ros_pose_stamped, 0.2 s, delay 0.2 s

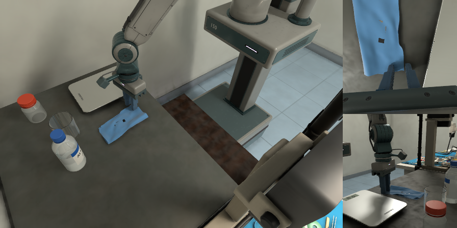R 632 16 16, 6 1 -100, 19 -98 0, 23. Camera 839 505 588, -40 -50 -77, -80 60 2
pose: {position: {x: 0.6317, y: 0.0162, z: 0.0161}, orientation: {x: -0.995, y: -0.097, z: -0.031, w: 0.001}}
gripper: {position: 0.0230}

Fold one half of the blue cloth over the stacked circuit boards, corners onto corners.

pose: {position: {x: 0.6354, y: 0.0055, z: 0.0259}, orientation: {x: -0.995, y: -0.096, z: -0.028, w: 0.021}}
gripper: {position: 0.0280}
